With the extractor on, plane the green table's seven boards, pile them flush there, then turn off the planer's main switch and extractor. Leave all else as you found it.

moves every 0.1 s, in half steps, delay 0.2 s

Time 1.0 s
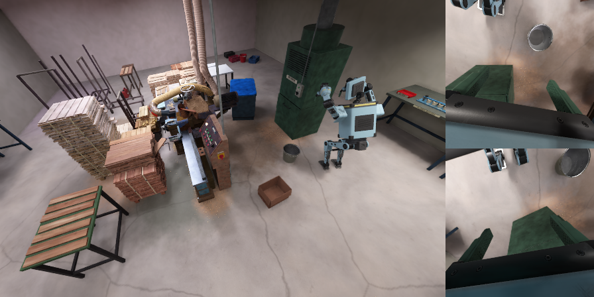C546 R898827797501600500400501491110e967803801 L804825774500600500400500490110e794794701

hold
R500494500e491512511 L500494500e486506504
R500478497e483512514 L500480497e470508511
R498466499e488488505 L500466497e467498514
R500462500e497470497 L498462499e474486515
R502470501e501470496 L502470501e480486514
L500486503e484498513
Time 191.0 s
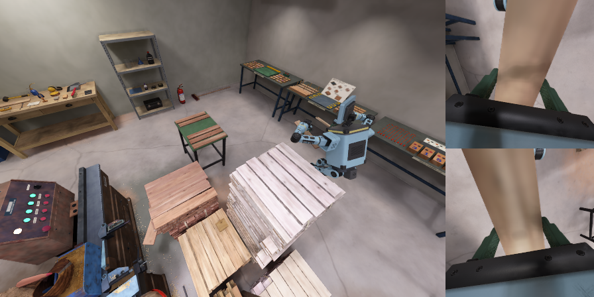C548 R883842660467593485414464463076e973794654 L785842630535593507408536482075e713804572

B573524513
B572523513
B571523514
B571523514
B570522513
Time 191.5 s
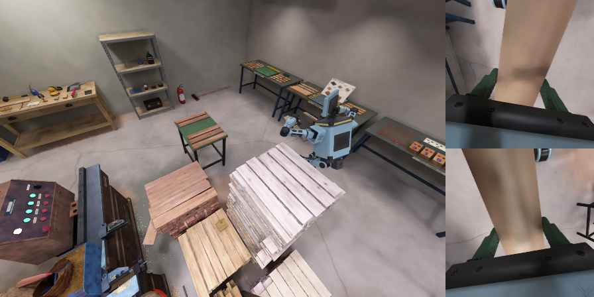C548 R853842694468593484417464458076e944794693 L757843659535593509409536477075e688804597

B568521513
B567521513
B565521512
B564521512
B562520512
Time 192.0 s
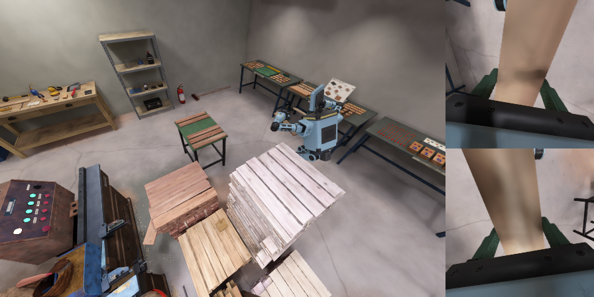C548 R824842725469593482419464454076e914794728 L729842685534593511411536473075e663804620

B560519512
B558519511
B555518510
B554517510
B551516510
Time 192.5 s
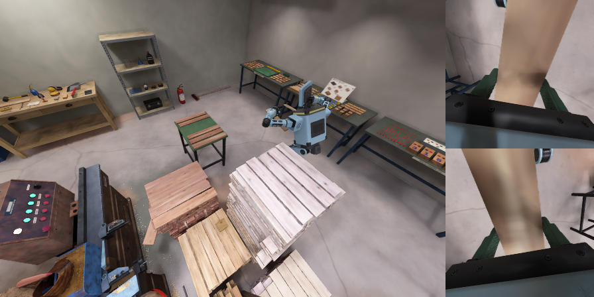C548 R796842751470593481421464451076e887794757 L703842707533593512412536469075e641804639

B549516510
B546515509
B543514508
B541513507
B538512507
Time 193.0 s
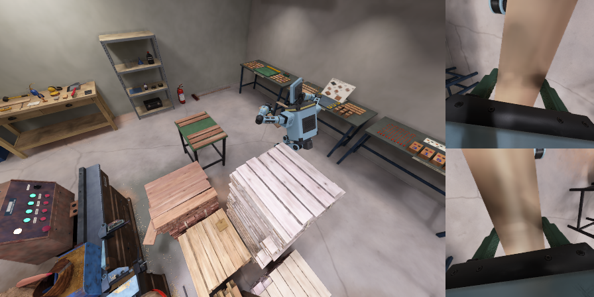C548 R773842771470593480423464448076e864794780 L681843724533593514413536466075e622804653

B535511507
B532510506
B529509506
B526508505
B523507504
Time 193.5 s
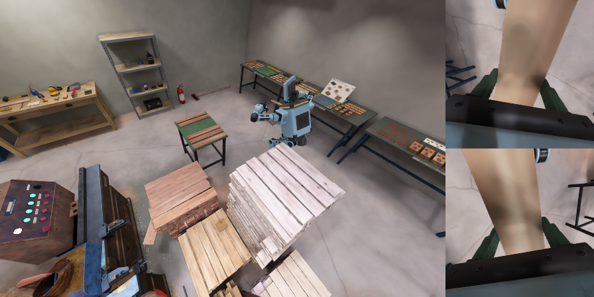C548 R755842786471593479424464446076e847794796 L666842736533593514414536463075e608804663

B519506503
B515505503
B512504503
B509502502
B506501501
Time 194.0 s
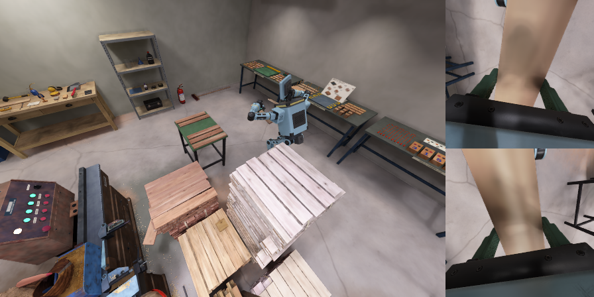C548 R746842793471593478425464445076e838794804 L657842743532593515415536462075e601804668

hold
hold
hold
hold
hold
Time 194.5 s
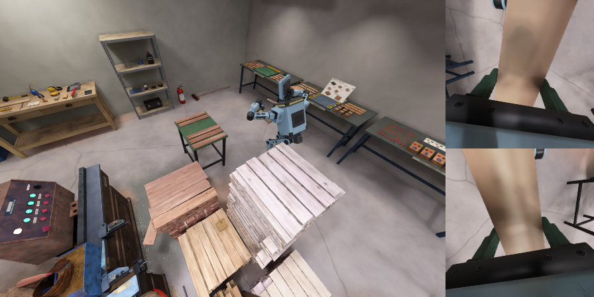C548 R744842795471593478425464445076e837794806 L655842744532593515415536462075e600804669

hold
hold
B502500501
B505499504
B510498509
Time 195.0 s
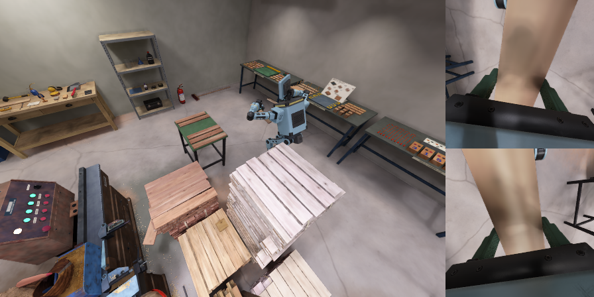C548 R744842795471593478425464445076e837794806 L655842744532593515415536462075e600804669

B515498514
B520497519
B524496523
B529496527
B533495531
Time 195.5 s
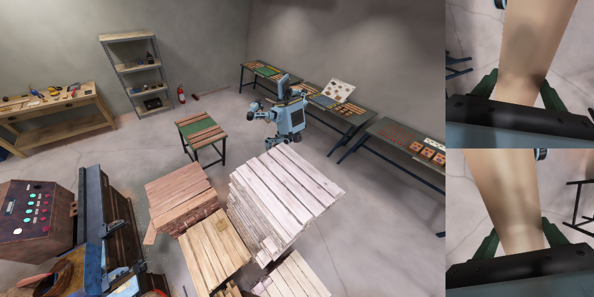C548 R736842801472593477428464441076e826794819 L650842746532593517417536458075e598804669

B538495535
B542494539
B546494542
B550493546
B553493550
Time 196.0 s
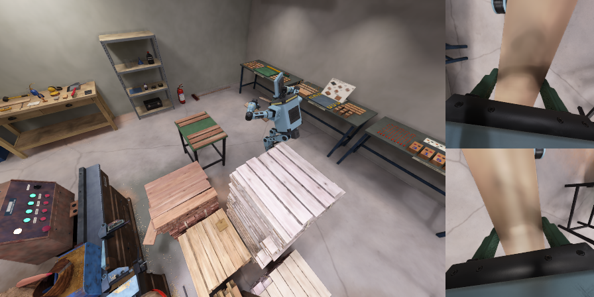C548 R713842817476593474436464432076e799794848 L635842751529593521423536448075e593804668

B556493553
B560493556
B563493559
B566493561
B568492563
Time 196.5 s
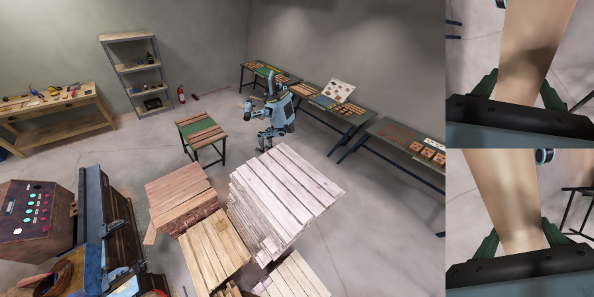C548 R675842835481593469450464421076e752794883 L611842755524593526434536433075e586804665

B569492564
B570492566
B572492568
B574492569
B575492570
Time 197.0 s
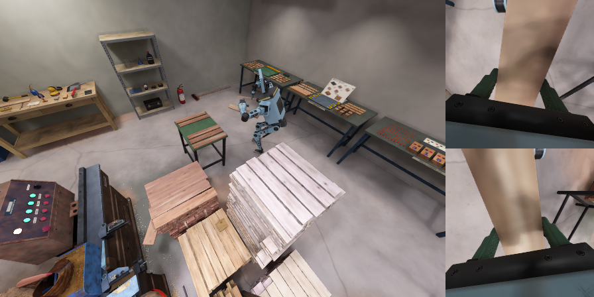C548 R624842847489593466471464411076e686794912 L581842754518593531452536420075e579804660

B575492569
B575492570
B575492570
B574492569
B574492568
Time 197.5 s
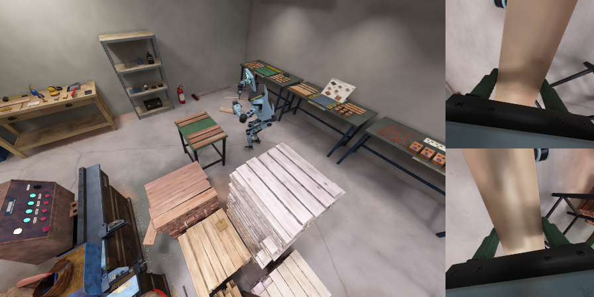C548 R568842845499593464495464407076e610794924 L550842744509593534475536410075e573804653

B572492567
B571492566
B569492565
B567492563
B564492560
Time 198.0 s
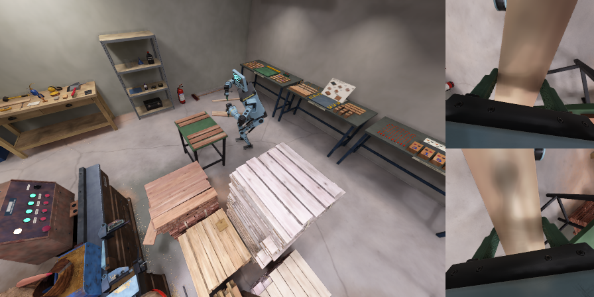C548 R515842829508593465519464409076e537794916 L524842727500593536499536407075e568804645

B562493558
B559493555
B556493552
B552493548
B548494545
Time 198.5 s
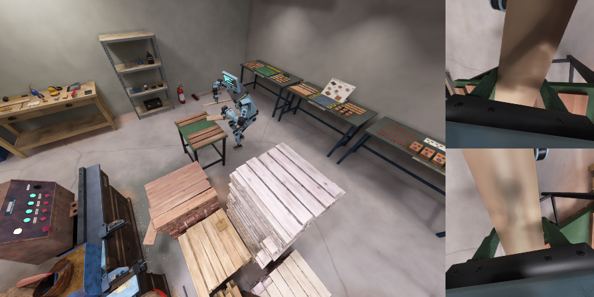C548 R474842805515593467538464415076e478794896 L505842708492593535519536409075e567804637

B544494542
B540494538
B537495534
B532495530
B527496526
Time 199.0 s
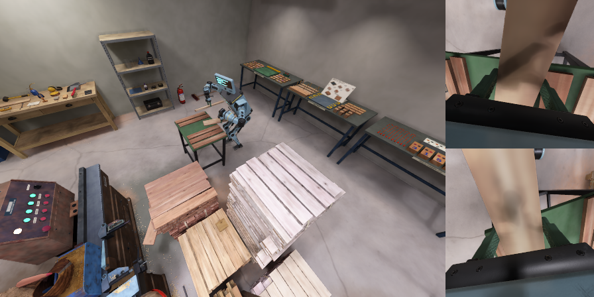C548 R449842783520593470551464422076e440794874 L495842691487593533533536413075e566804632

B523496521
B518497516
B513498512
B508499508
hold
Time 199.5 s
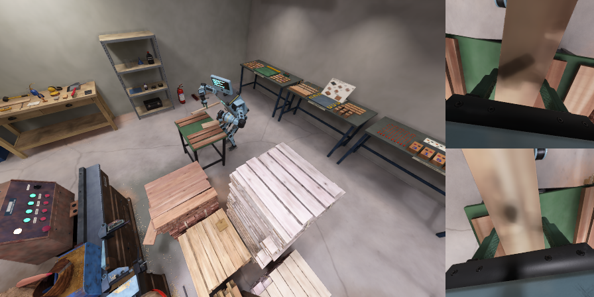C548 R436842769523593472557464426076e422794861 L490843682484593532540536416075e566804629

hold
hold
hold
hold
hold
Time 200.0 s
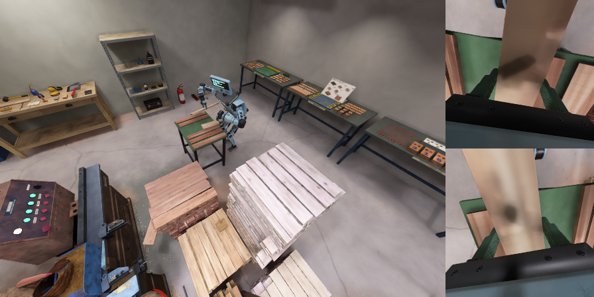C548 R436842768523593472558464427076e421794860 L490842681484593532541536416075e567804629

hold
hold
hold
L475506504496500498500
L447514510495498496500
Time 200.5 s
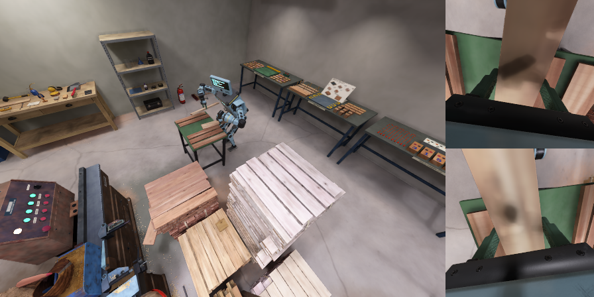C548 R436842768523593472558464427076e421794860 L490842681484593532541536416075e567804629

L422520517492498493500
L409522516490496493500
L403524518488496494500
L403524518489496496500
L403524518489498496500e392496537
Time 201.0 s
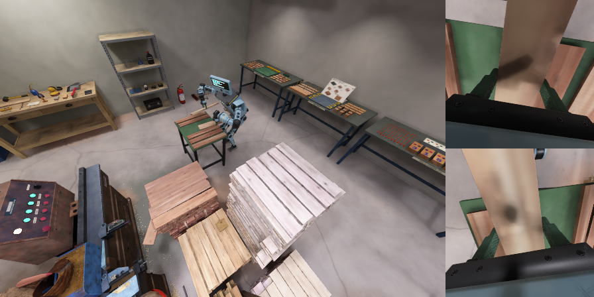C548 R435842768523593472558464427076e421794860 L472848684488596525545528415075e541807631

L402524520488498494500
L402524520488496494500
L403524518489496496500
L403524518489496496500
L403524518488496494500
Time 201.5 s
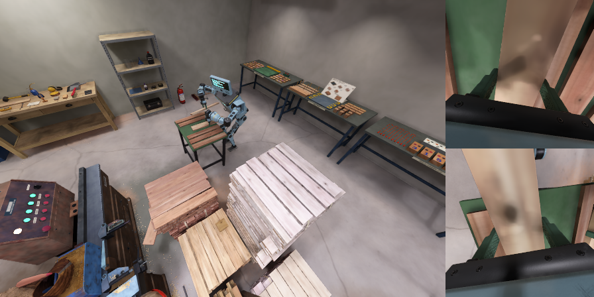C548 R435842768523593472558464427076e421795860 L446855689494599514549516414075e513807644

L402524520488496494500
L403524518489498496500
L418524515491498494500
L436524511492498496500
L458524507494498499500
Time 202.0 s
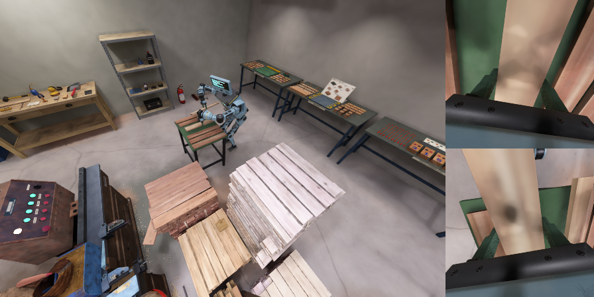C548 R435842768523593472558464427076e421795860 L420862694500600504552504414075e491807667

L478526501
L492526499
L497528500500500500500
L500528500
L500526500
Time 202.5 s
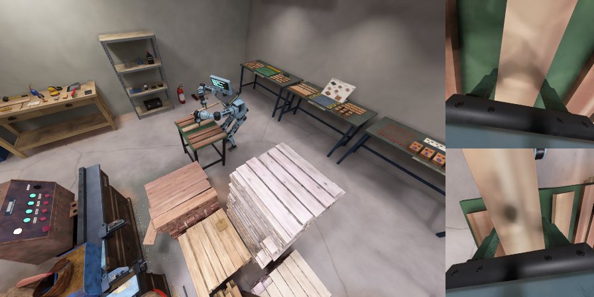C548 R436842768523593472558464427076e421795860 L412870696501600501553500415075e486810675

L500514500
L500504500500500500514
hold
hold
hold
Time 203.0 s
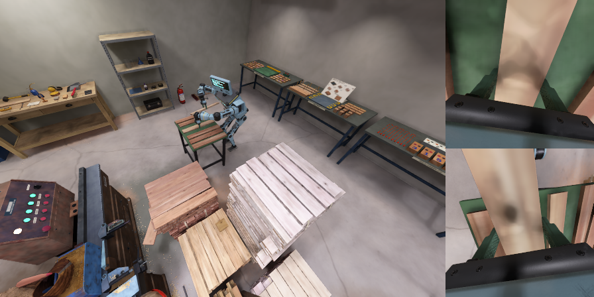C548 R436842768523593472558464427076e421795860 L412874696501600500553500415082e486812676

hold
hold
L502496499
L504474499
R499498496 L509452498
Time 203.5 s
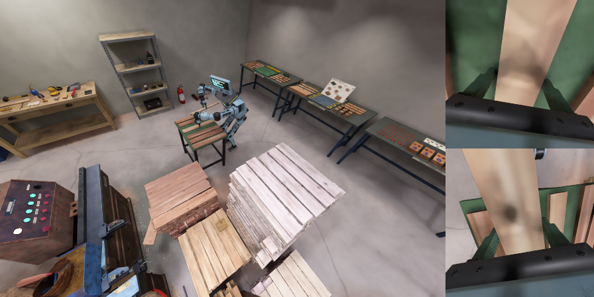C548 R436842768523593472558464427076e421795860 L412874696501600501553500415089e486812676

R492504476504502502500 L533446497505500504500
R482510451506502505500 L559452495509500506500
R473514425509502508500 L580462489510500507500
R465518408512504509500 L593472490510500507500
R463520402512506509500e468488379 L597478492513498508500
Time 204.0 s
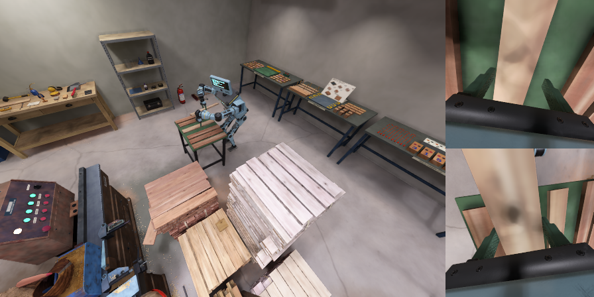C548 R433843761520595475558468425076e415794848 L421862695498600505553505415089e496808660

R464520399510504510500e478486376 L600480492513498508500
R462518398511504512500e488490378 L600480492513500508500
R462518398511506512500e497498377 L598478490513500508500
R462520398510506510500e507498377 L598478490513500508500
R464522399512504509500e516500379 L600482492515500506500
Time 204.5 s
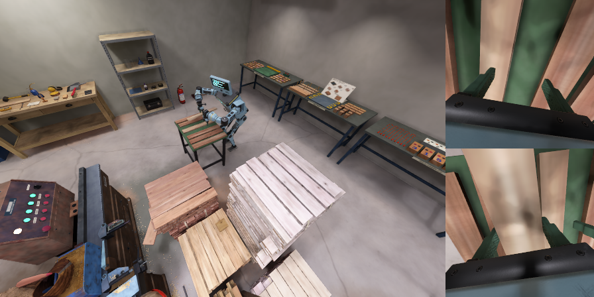C548 R423849734511598486557482420076e410792815 L447856693490598516552519417089e519809640

R461516399511504512500 L597478492513500508500
R462522401511504512500 L600480492513500508500
R468526411510504510500 L597478492513500508500
R474534429508504507500 L592478493513500508500
R483542458504502505500 L579482495512500506500
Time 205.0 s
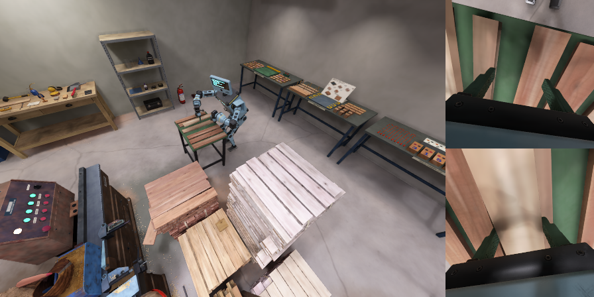C548 R413855707503600497554496416076e418794783 L473850690482595527550533420089e548809630

R491546484 L560486497508500504500
R496532498 L533492500
R498512501 L510498500
hold
hold
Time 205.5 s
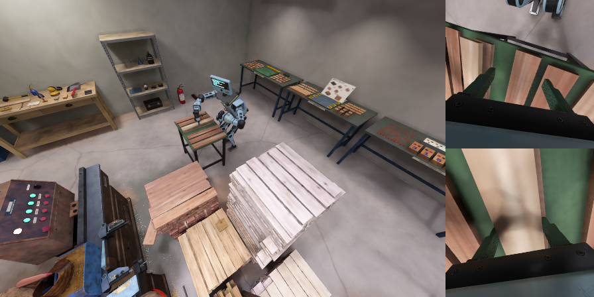C548 R410865700500600500553500415076e422800775 L489847689478591534549540423089e565807629

hold
hold
hold
R499496498
hold
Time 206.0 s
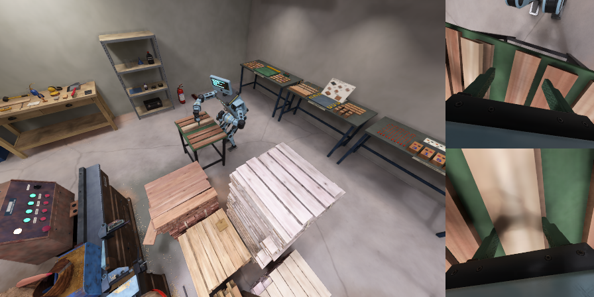C548 R410865700500600500553500415076e422800775 L489847689478592534549540423089e565808629

hold
hold
hold
hold
hold
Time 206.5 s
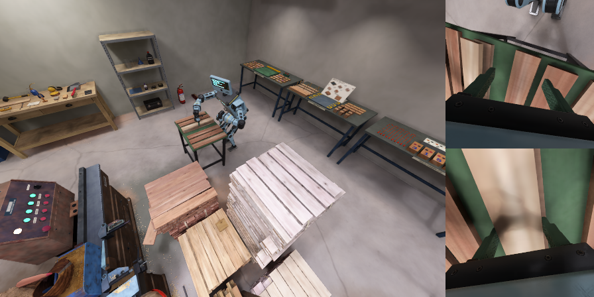C548 R410865699500600500553500415076e422800775 L489847689478592534549540423089e565808629

hold
R507506490
R515512481e513502478
R514518482 Le502492499
R504516492
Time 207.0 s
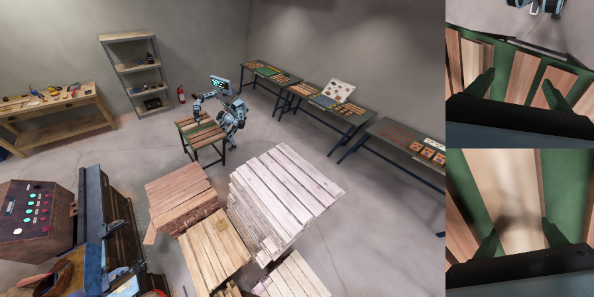C548 R411866698500600500553500415076e424801773 L489847689478592534549540423089e565808629

R502512499
R501504502500500500514
hold
hold
hold
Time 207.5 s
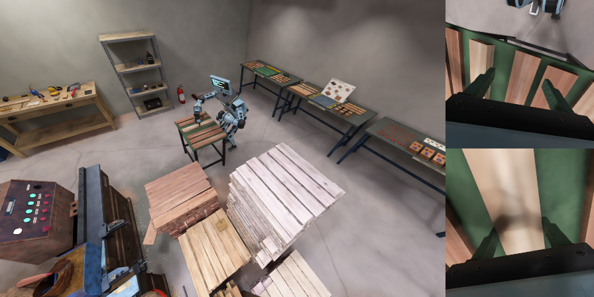C548 R412869696499600500553500415090e424802771 L489847689478592534549540423089e565806629

hold
hold
R500498500
R499480498
R499460498
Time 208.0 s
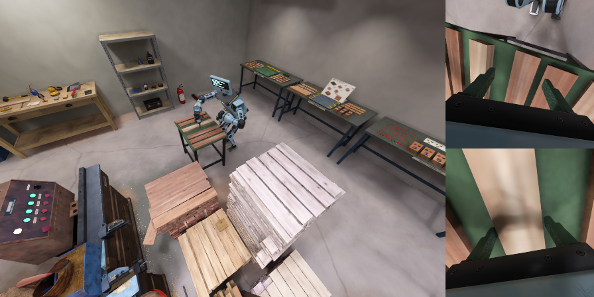C548 R412869696499600500553500415090e424802772 L489847689478592534549540423089e565806629

R500452500
R501460502
R500476500
hold
hold
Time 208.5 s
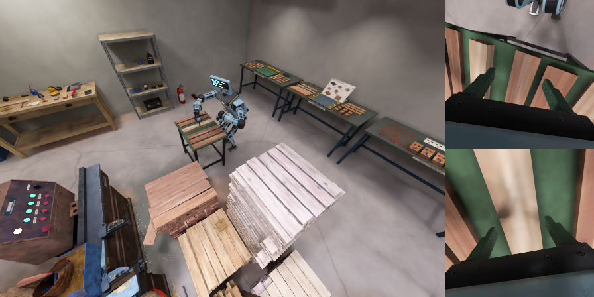C548 R412860696499600499553500415090e424797772 L489847689478592534549540423089e565806629

hold
hold
hold
hold
hold
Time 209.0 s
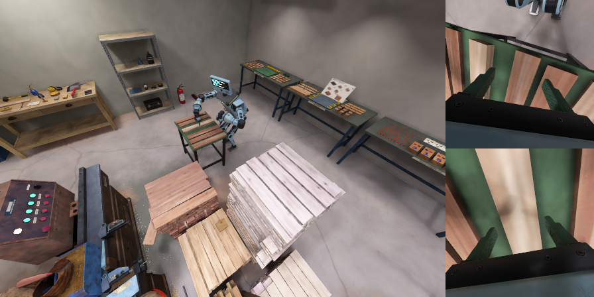C548 R412859696500600500553500415090e424797772 L489847689478592534549540423089e565806629

hold
hold
hold
hold
hold
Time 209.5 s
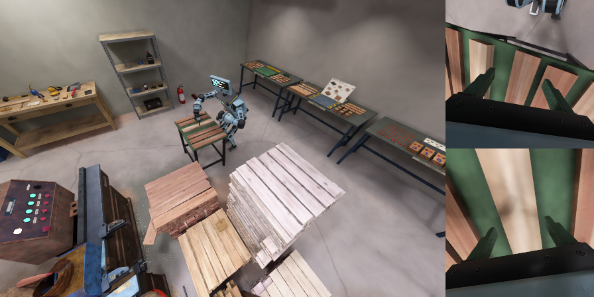C548 R412859696500600500553500415090e424797772 L489847689478592534549540423089e565806629

R486496518498500507504 L473502488494498502500
R472490539492500513500e468476554 L444504472484498505500
R458484557489500518500 L417508460476498505500
R451480568486502521500 L404508453472496506500
R447480573485502524500 L400508451470494507500
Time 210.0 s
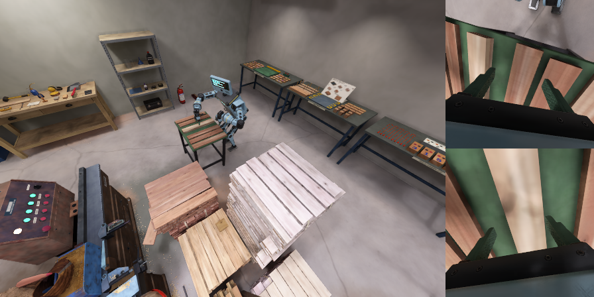C548 R408858702493600496553501415094e418793782 L481847685476593527549535420089e556807629

R447478573485500524500e472474599 L398508449469494509500e420492513
R449478572485500524500e479478594 L398508449469496509500
R454480568487500522500e486484594 L398506449469496509500
R462484556489500518500e492492572 L400506448469496509500
R472488539492500513500e497492552 L404506450472496509500
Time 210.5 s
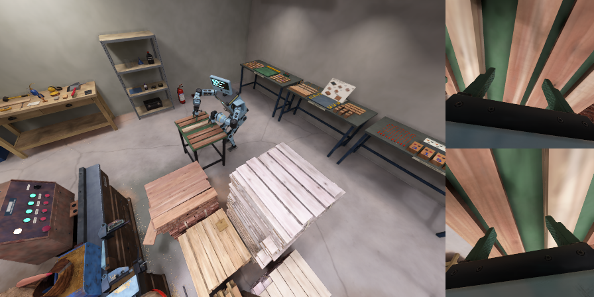C548 R395852721471594483552500415094e411788809 L454850672469595500551516415089e535806633

R485494519 L421506459476496508500
R495498506 L441504469482496506500
L468500484490498503500
L489500496
hold
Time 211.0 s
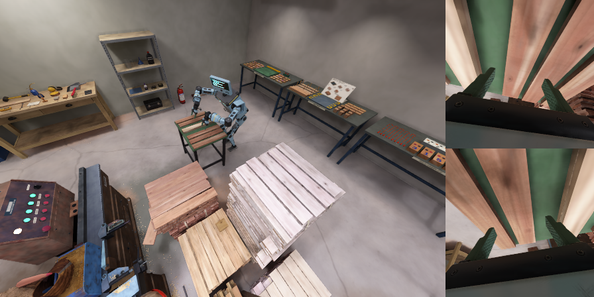C548 R390850728464591478553501415094e411787816 L434851661465591479553501415089e522806638

hold
hold
hold
hold
hold
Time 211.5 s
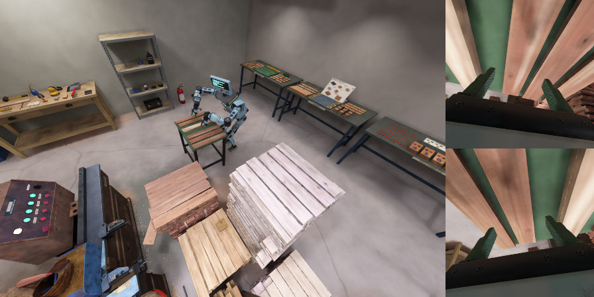C548 R390850728464591479552501415094e411787815 L433851661464591478553500415089e521805638

hold
R500502500 L500502500
R502514503504500492500 L503514500506500491500
R506528505511500482500 L505528504511500482500
R506540505517500472500 L506538505516502475500
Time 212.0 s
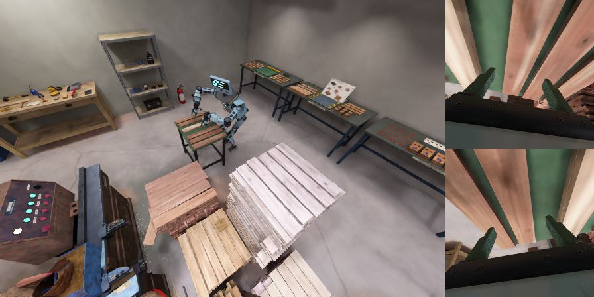C548 R390851728465591479553501415094e411787815 L433851661465591478553500415089e521806639

R508548507519502468500 L506546505520502470500
R507548510520502467500 L509548506520502467500
R509546508519500468500 L509546506519502468500
R508544507512500476500 L506544505513500478500
R505544504509500486500 L505544504509500486500
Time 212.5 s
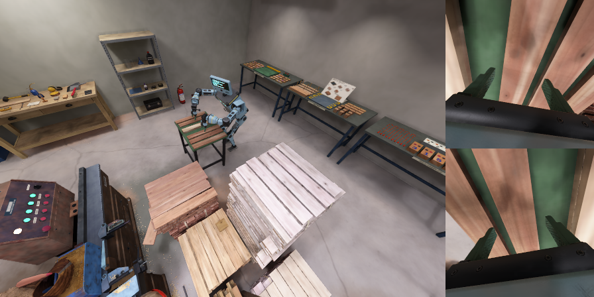C548 R391862730490599494552500414094e411795807 L435863662490599494552500414089e514810643

R504544502505500494500e502520483 L502542503
R501540502e502514489 L500538500
R500524500 L500526500500500500500
hold
hold
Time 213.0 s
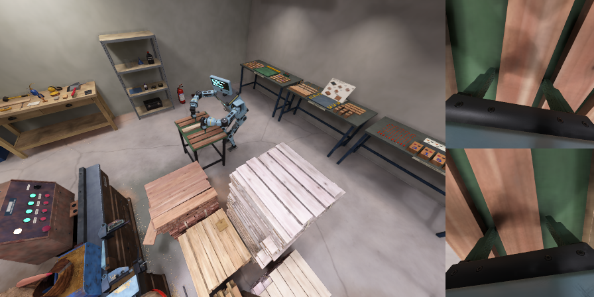C548 R393873731500600500552500415094e411800803 L436874663500600500552500414089e512814646

R500502500500500500460 L500500500500500500460
R500502500500500500460 L500500500500500500460
R498502501500500500460 L500500500500500500460
R498502501500500500490 L500500500500500500490
R498498501500500500490 L500496500500500500490
